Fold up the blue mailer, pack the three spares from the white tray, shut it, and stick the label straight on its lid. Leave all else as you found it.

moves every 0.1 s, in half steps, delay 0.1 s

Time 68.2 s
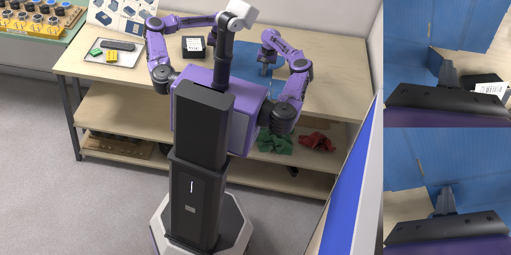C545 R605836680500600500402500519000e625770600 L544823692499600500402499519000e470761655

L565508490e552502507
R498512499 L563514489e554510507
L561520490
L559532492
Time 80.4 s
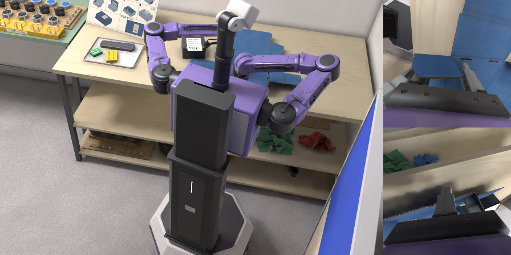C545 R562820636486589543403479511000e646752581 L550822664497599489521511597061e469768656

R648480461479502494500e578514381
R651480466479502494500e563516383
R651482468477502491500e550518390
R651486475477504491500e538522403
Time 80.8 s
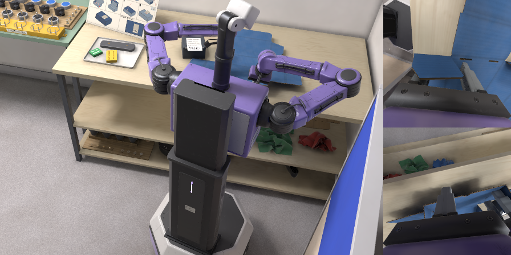C545 R587816628489594533402484514000e660754560 L550822664497599489521511597061e469768656

R647498494477504491500e526524431
R647510517479504492500
R645522539479502494500
R644526550479502492500
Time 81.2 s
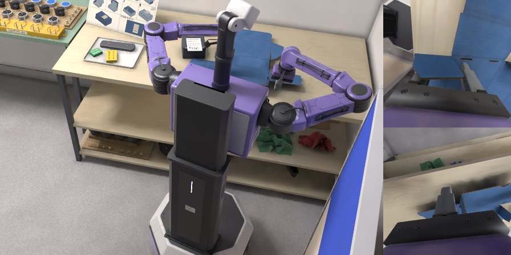C545 R613815626493598521402490517000e665758546 L550822663497599489521511597061e469768656

R644530556479502492500e494510536
R642532557479504492500e491512547
R633540559481504493500e487518559
R619546557483502493500
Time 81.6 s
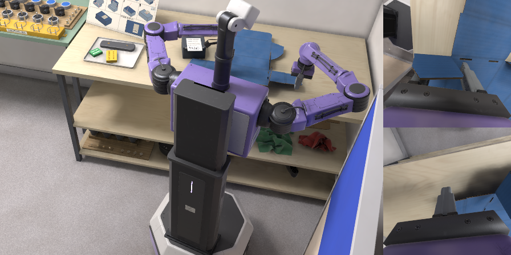C545 R642820637497600506402496520000e664761553 L550822664497599489521511597061e469768656

R584554549
R550552537495500496500
R521538523
hold
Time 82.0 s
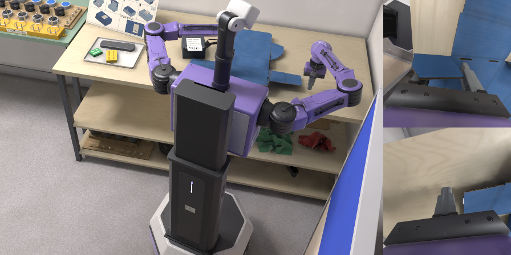C545 R655828644499600500402499521000e662763561 L550822664497599489521511597061e469768656

hold
hold
hold
hold
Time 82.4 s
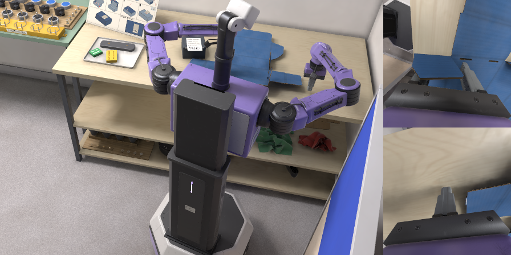C545 R656831645500600500402500521000e661764563 L550822664497599489521511597061e469768656

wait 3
R498472499505500497500 L502484499501500498509
R496440499511500497500 L504468499
R492396500518500497500e509468461 L502450499504498499500
R485370502524500496500e508464457 L501440498506498500500
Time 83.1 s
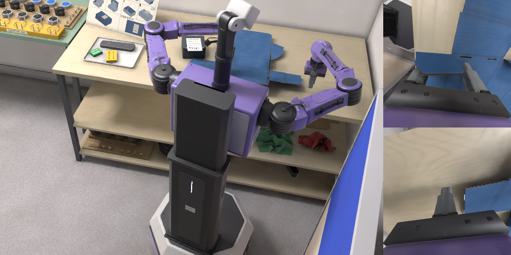C545 R656824646501600504402500521000e662762561 L551819664498599490521511597070e469767656

R467366507526498495500e504464464 L501416502511498499500
R442380513529498494500e499464475 L502398513515500498500
R407410521527498493500e491464493 L498406543518500497500
R377436529529500494540e486468513 L495432576520498495524
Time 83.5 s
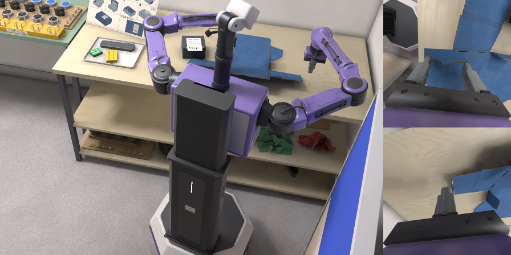C545 R647800647505597523402500520000e662754554 L551802666499600499520502598070e469757654

R357454536526498495540e479468529 L490464607520498495500
R349464540526498497540e473468542 L489484624518498497500
R351476542521498498540e460464559 L489494609515500498500
R352490545515500498540e447464574 L493496583513500498500
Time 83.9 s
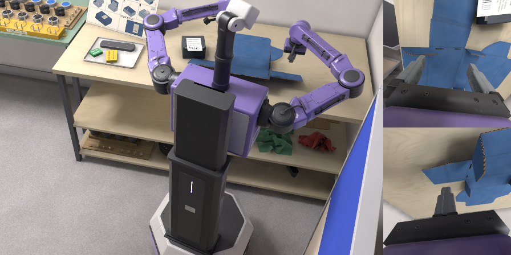C545 R624793653508593537402501519000e659750558 L550797683502600508519492598094e469757654

R351508549509500498540e433470589 L495500546
R352518551504500501540e422478596 L498500520504498499500
R358530551502500501529e415486594
R372542548e417500586 L500500500
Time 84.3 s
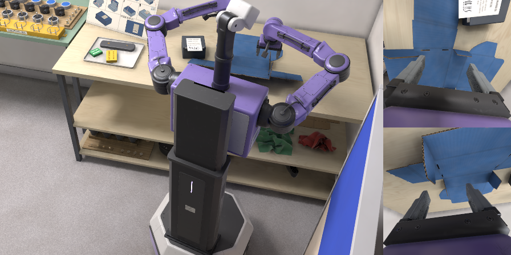C545 R594795664509591541402501520084e644743577 L549796692502599512519487597094e471758655

R408576536e438522570
R447606524e467540551
R482612513499502502500e489546532
R496596507e498542520
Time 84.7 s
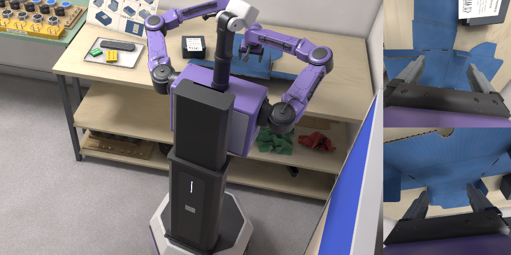C545 R582808669509591541402501520084e636746586 L549796692502599513519487597094e471759655

R501576502e502536513
R500564500e504530509
R500558494e504526507
R499558489
